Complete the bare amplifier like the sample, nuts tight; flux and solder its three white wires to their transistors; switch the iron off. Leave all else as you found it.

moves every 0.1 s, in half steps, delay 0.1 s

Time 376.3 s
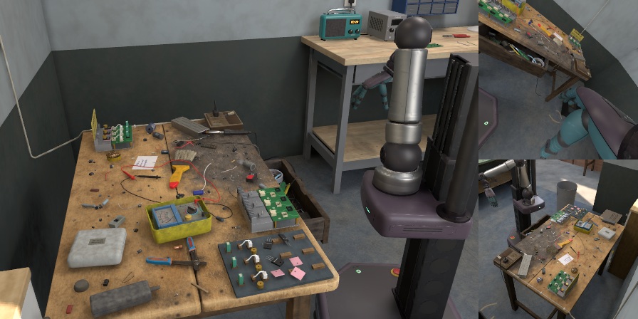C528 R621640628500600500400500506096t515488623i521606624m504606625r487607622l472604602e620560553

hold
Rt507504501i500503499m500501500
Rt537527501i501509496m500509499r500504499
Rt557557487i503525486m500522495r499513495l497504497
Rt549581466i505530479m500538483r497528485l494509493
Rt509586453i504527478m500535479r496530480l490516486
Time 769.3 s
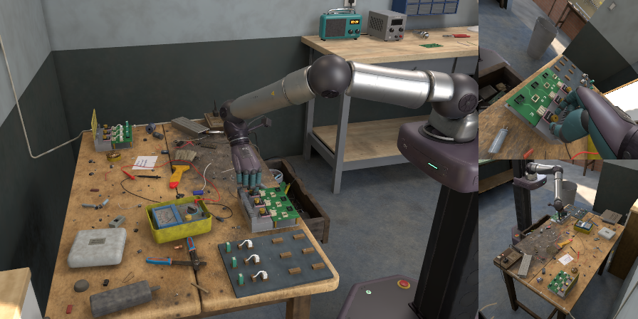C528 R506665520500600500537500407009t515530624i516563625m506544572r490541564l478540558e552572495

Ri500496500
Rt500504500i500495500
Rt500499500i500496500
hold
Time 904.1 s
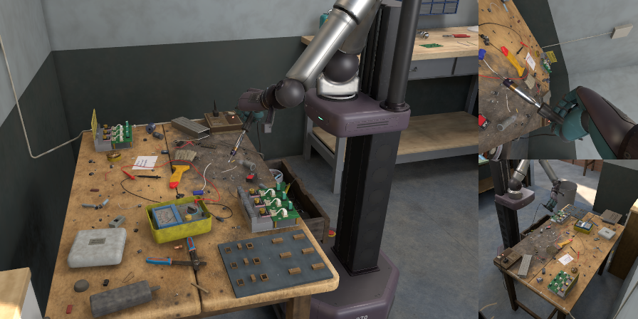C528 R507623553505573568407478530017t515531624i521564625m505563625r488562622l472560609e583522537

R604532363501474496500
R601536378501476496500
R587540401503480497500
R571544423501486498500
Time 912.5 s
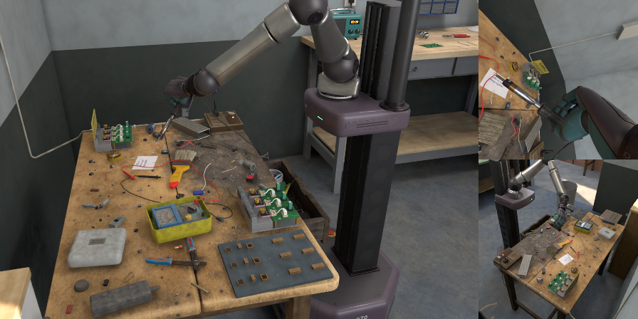C528 R443622590500573568409471531017t515531624i521563625m504563625r488562622l472560609e539538534

R353530617499510507500
R358536611499508507500
R369546601499508507500
R388558588499506507500
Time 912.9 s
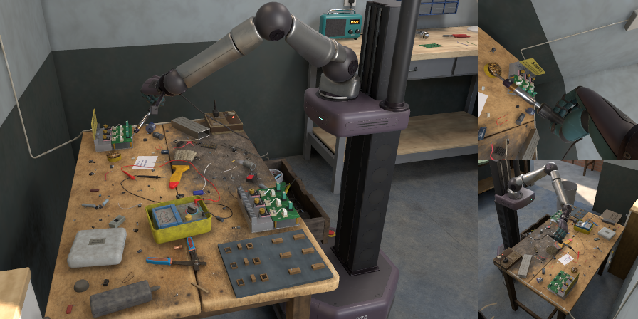C528 R418627610502573568413468537017t515531624i521563625m504563625r488562622l472560609e514553547

R412570569
R437578549499504504500
R463576529
R481566513
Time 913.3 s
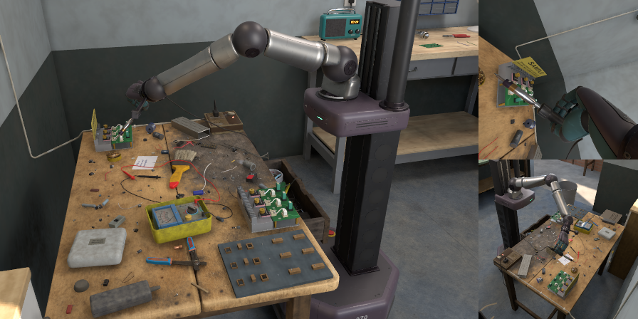C528 R404638621503573568415466540017t515531624i521563625m504563625r488562622l472560609e503567557

R493548505
R499532502
hold
hold
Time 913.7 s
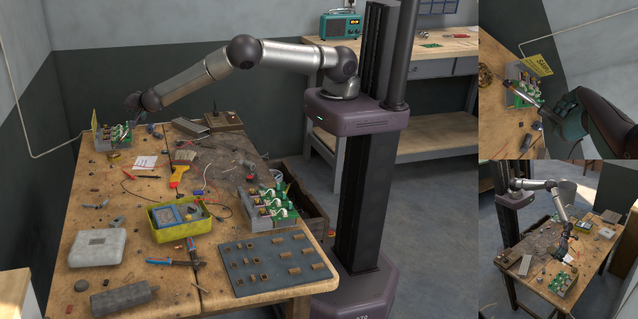C528 R402645622503573568415466540017t515531624i521563625m504563625r488562622l472560609e501571557

hold
hold
hold
hold
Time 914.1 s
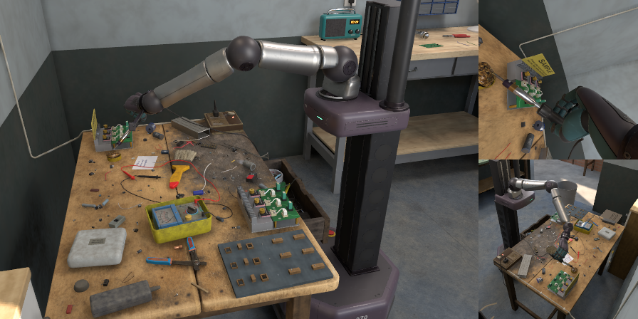C528 R402646622503573568415466540017t515531624i521563625m504563625r488562622l472560609e501572557

hold
R503498500
hold
hold
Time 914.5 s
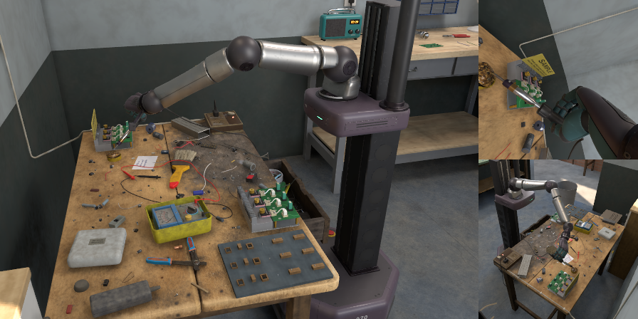C528 R402646622503573568415466540017t515531624i521563625m504563625r488562622l472560609e501572557

hold
hold
hold
hold
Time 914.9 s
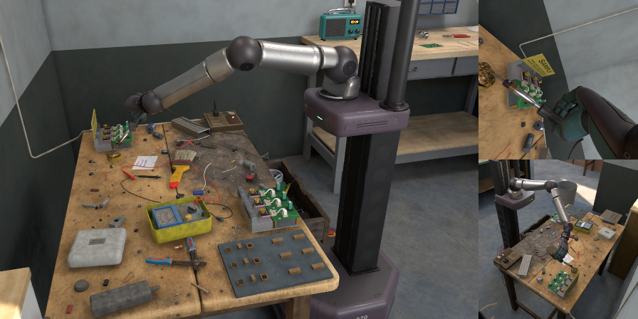C528 R402646621503573568415466540017t515531624i521563625m504563625r488562622l472560609e501572557

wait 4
R503502500
R501504498
R501510498
R501512498
R500512500
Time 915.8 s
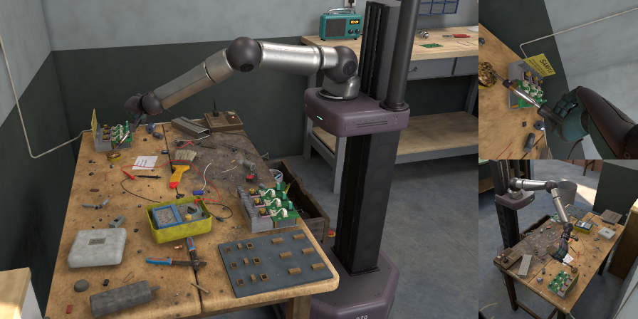C528 R402648621503573568415466540017t515531624i521563625m504563625r488562622l472560609e501573557

R500508500
hold
hold
hold
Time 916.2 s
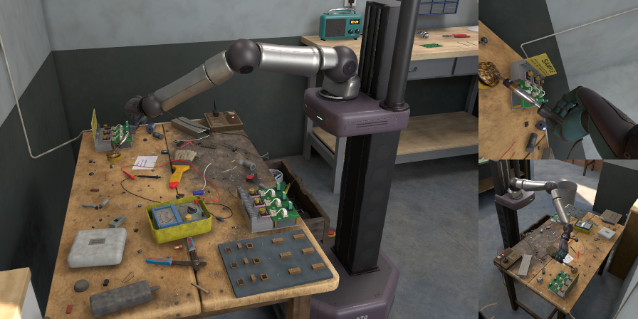C528 R402649621503573568415466540017t515531624i521563625m504563625r488562622l472560609e501574557

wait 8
R502500501
hold
hold
hold
hold
R503496500
R504490501
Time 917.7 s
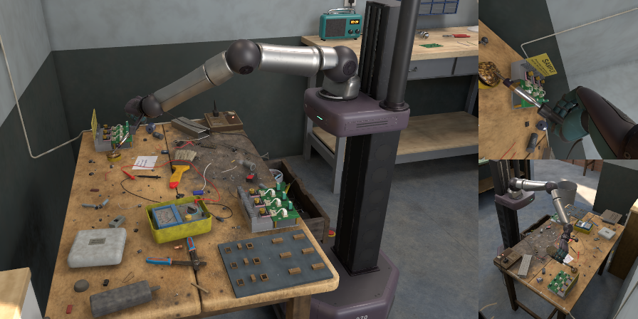C528 R402649621503573568415466540017t515531624i521563625m504563625r488562622l472560609e501575557

R504474501e502478507
R505456504
R511436515500504500500
R522422529498510499500
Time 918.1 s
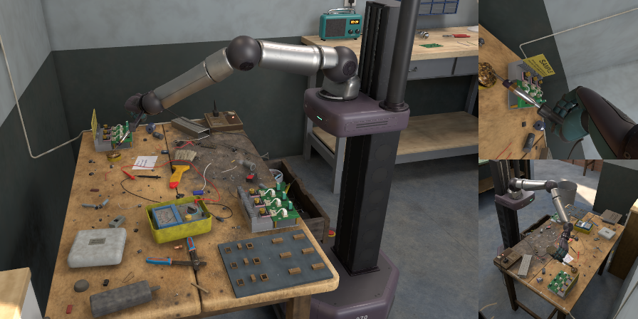C528 R403644621503573568415466540017t515531624i521563625m504563625r488562622l472560609e502570558

R540418552498520499500
R556424576497528497500
R575442600497538497500
R588462619495544496500
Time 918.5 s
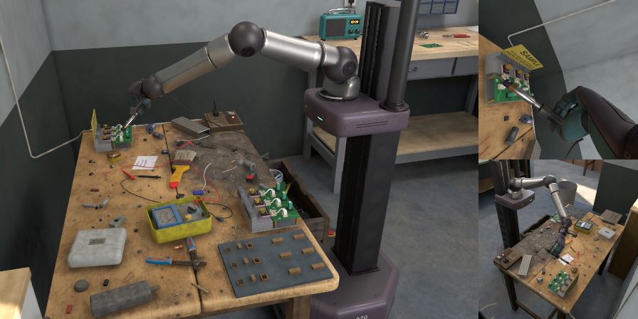C528 R409634629510574567419467549017t515531624i521563625m504563625r488562622l472560609e503563560

R597482630495548496500
R600498633495550496500
R595518626495548496500
R586534615495544496500
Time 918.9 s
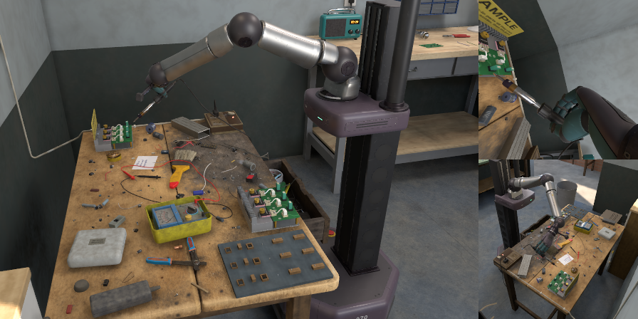C528 R425632651529575559436470570017t515531624i521563625m504563625r488562622l472560609e502557569

R568552592496536499500
R554560569497526500500
R535560543498516499500
R520554523
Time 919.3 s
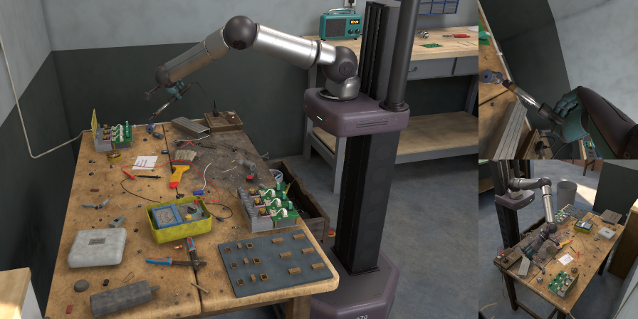C528 R435640663539576552448472581017t515531624i521563625m504563625r488562622l472560609e498562576

R509540511500504500500
R505528504
hold
hold
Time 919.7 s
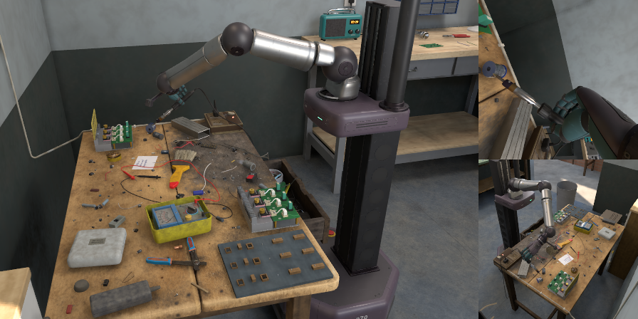C528 R436646664540576551449472582017t515531624i521563625m504563625r488562622l472560609e497566577

hold
hold
hold
hold
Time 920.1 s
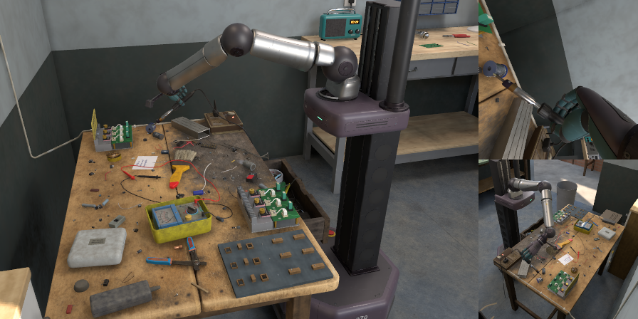C528 R436646664540576551449472582017t515531624i521563625m504563625r488562622l472560609e497567577

hold
hold
hold
hold
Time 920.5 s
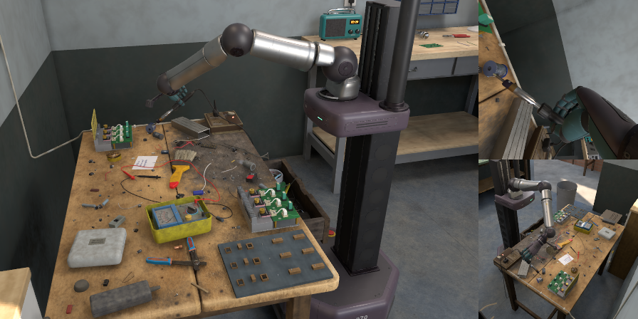C528 R436646664540576551449472582017t515531624i521563625m504563625r488562622l472560609e497567577

hold
hold
hold
hold
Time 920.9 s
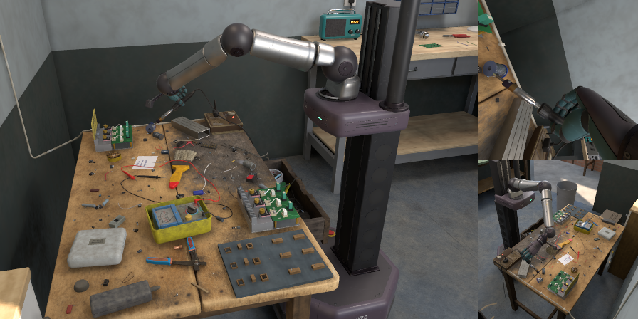C528 R436646664540576551449472582017t515531624i521563625m504563625r488562622l472560609e497566577

R501502498
R501504498
R503510500
R502512501
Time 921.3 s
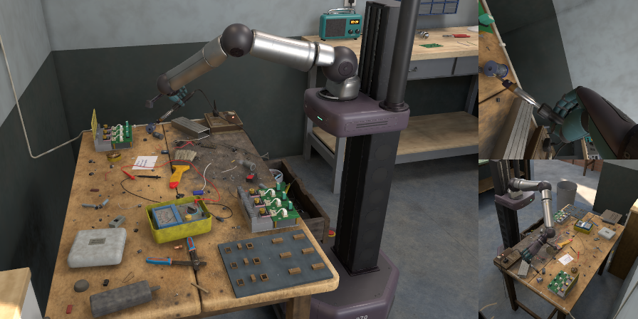C528 R436647664540576551449472582017t515531624i521563625m504563625r488562622l472560609e497567577

R502514501
R502512501
hold
R503504500
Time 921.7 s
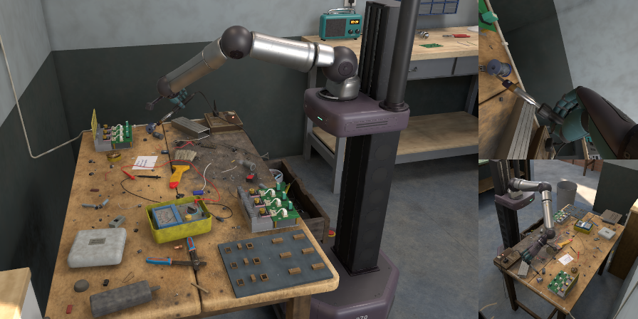C528 R436649664540576551449472582017t515531624i521563625m504563625r488562622l472560609e496568577

hold
hold
hold
hold
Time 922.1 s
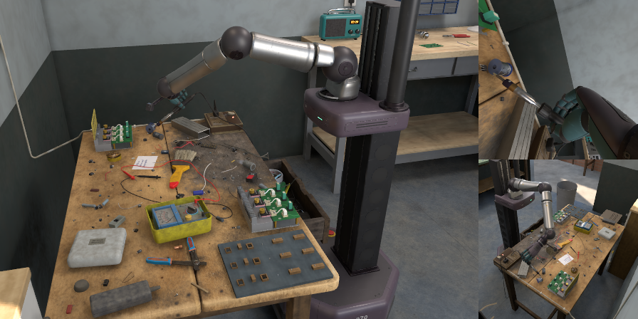C528 R436650664540576551449472582017t515531624i521563625m504563625r488562622l472560609e496569577

hold
hold
hold
R500500500
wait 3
R503498500
hold
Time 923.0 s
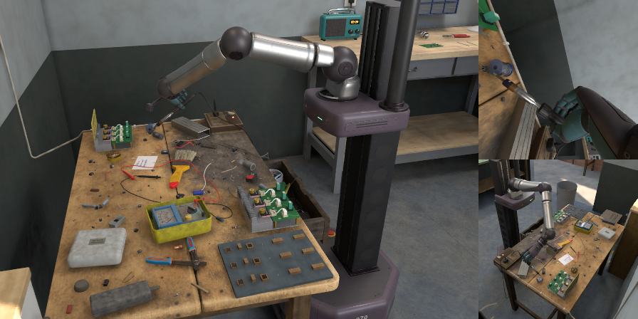C528 R436650664540576551449472582017t515531624i521563625m504563625r488562622l472560609e496569577

hold
hold
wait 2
R502494501
R502488501
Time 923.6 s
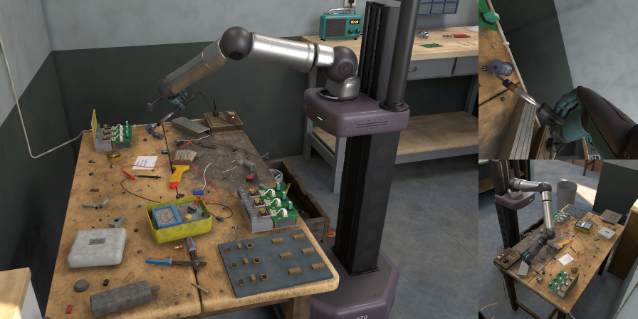C528 R436650664540576551449472582017t515531624i521563625m504563625r488562622l472560609e496569577

R503472500
R504452498
R509428489500498500500
R518410479500496500500
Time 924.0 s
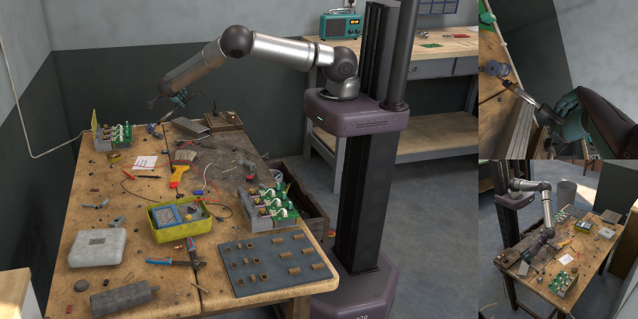C528 R436647664540576551449472582017t515531624i521563625m504563625r488562622l472560609e497567577

R532404456498492499500e544408461
R548406431500488497500e559398440
R569422404500482497500
R587438380500476497500
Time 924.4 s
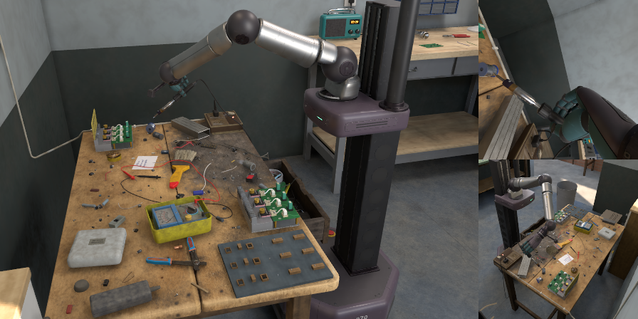C528 R441632658538576553446473579017t515531624i521563625m504563625r488562622l472560609e505550568

R600454362498474496500
R607462352500472494500
R612470351500472494500
R614474348500470494500e641426421
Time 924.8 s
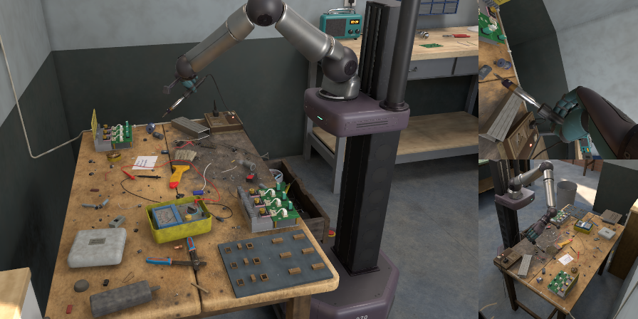C528 R453625640533576557436474572017t515531624i521563625m504563625r488562622l472560609e518539555

R615478346500470494500e647430436
R615482346500470494500e650434454
R614488345501470496500e648442468
R613492346501470496500e642448482
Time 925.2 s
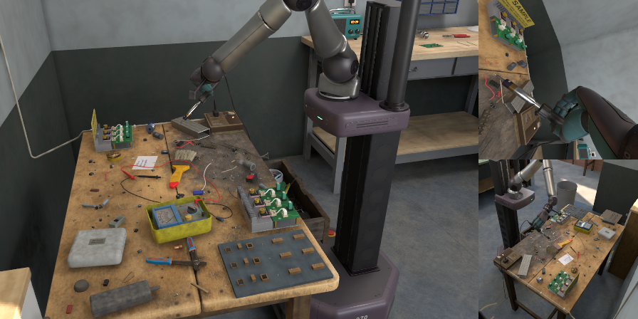C528 R472621613524575562423475559017t515531624i521563625m504563625r488562622l472560609e547526542

R614498345501470496500e634454494
R614502345502470494500
R613508346502470494500
R611514345502470494500
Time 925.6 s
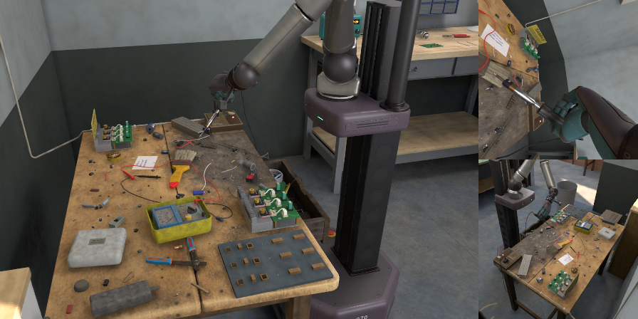C528 R487620592516574566415476547017t515531624i521563625m504563625r488562622l472560609e562520541

R610520344501470496500
R610524344501470496500
R608528345501470496500
R607530350501470496500
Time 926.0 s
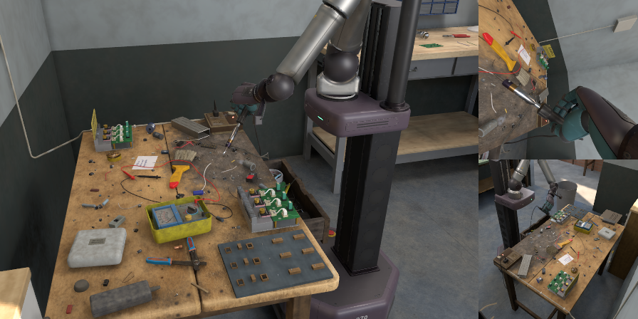C528 R505623565505573568407478530017t515531624i521563625m504563625r488562622l472560609e580518541

R604534360501472496500
R599538372501476496500
R584542395501480496500
R567546418501484496500
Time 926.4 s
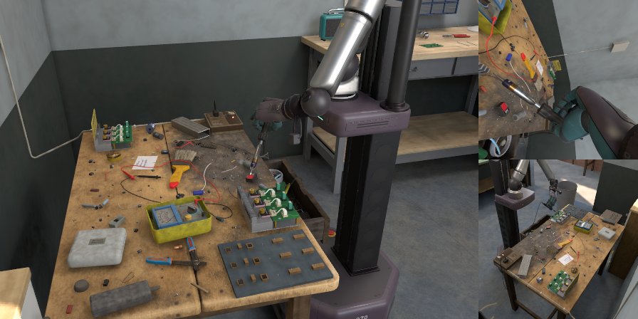C528 R519628546496572569404479517017t515531624i521563625m504563625r488562622l472560609e587521538

R544546445
R526542470
R512534486500498500500
R504524495
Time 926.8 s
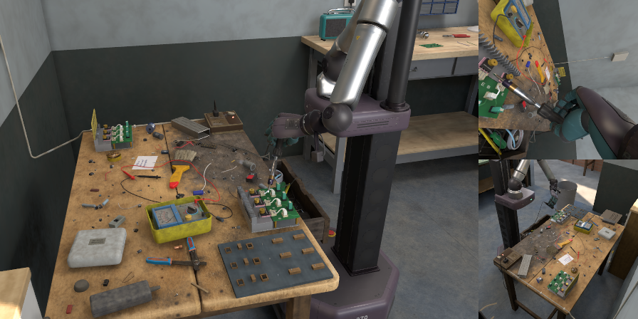C528 R527635535493572569402481510017t515531624i521563625m504563625r488562622l472560609e591526533

R500514500
hold
hold
hold
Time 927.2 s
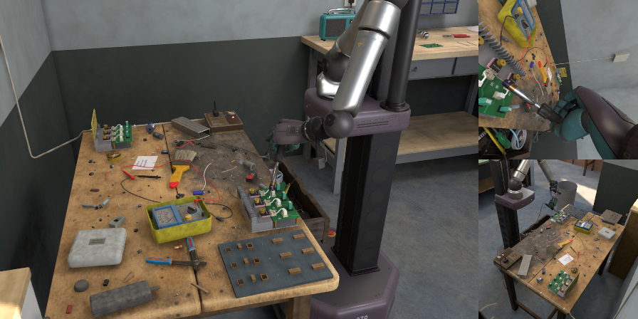C528 R528638534492572569402481509017t515531624i521563625m504563625r488562622l472560609e592528530

hold
R502498501
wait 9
R499500504
hold
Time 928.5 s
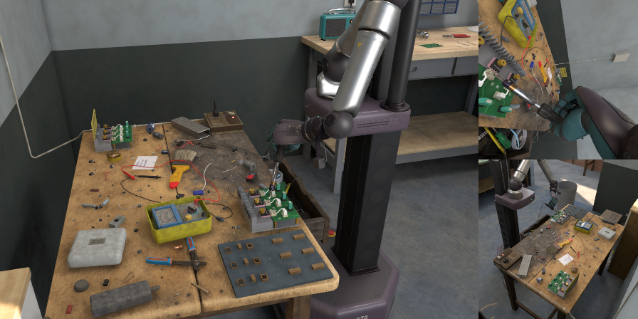C528 R528638534492572569402481509017t515531624i521563625m504563625r488562622l472560609e592528530

hold
hold
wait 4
R502502501
R503506503
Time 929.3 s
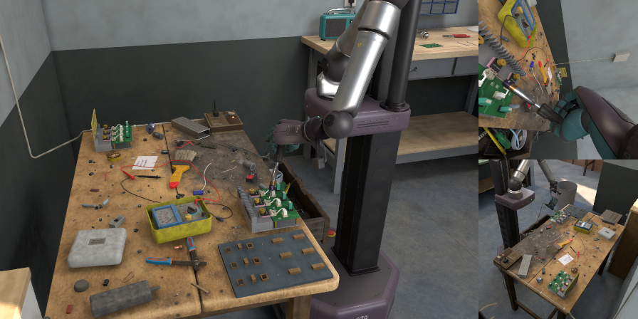C528 R528638534492572569402481509017t515531624i521563625m504563625r488562622l472560609e592529530

R506510502
R506514502
R506514502
R503514503
